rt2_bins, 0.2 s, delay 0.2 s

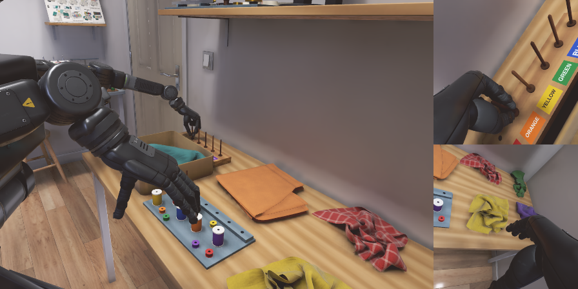R 421 -326 271, 0 0 -100, 100 0 0, 96, tips 15 -12 123, 21 106 124, 4 106 125, -13 107 122, -28 104 102. L 535 600 61, 0 0 -100, -100 -2 0, 0, tips 15 -39 124, 24 -53 126, 6 -54 125, -10 -40 65, -21 -39 59. Base. Camera 456 -741 559, 14 91 -38, 99 -14 3

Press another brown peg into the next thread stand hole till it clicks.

0 128 128 128 128 128 128 0 128 128 128 128 128 128 128 128 128 128 128 128 128 128 128 127 128 117 128 128 128 255 128 128 128 128 128 128 128 128 128 128 128 128 128 128 128 128 128 128
